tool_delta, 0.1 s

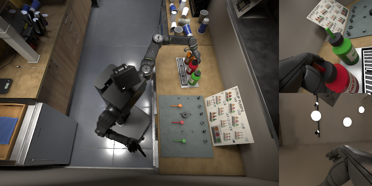R -5 903 39, 55 -57 -61, -45 -82 36, 81, tips 13 -10 103, 18 89 104, 3 90 105, -11 90 102, -24 88 86. L 482 1102 831, -1 100 1, -75 -1 66, 81, tips 13 6 105, 20 -91 103, 4 -89 105, -8 -34 55, -18 -33 50. Base. Camera 1275, -1 91 42, 100 1 0

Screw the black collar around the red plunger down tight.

R499501499500500500500t500500500i500500500m500500500r500500500l500500500 L502496500501500549494t500500500i500512503m501506500r500500500l500500500 B500500500
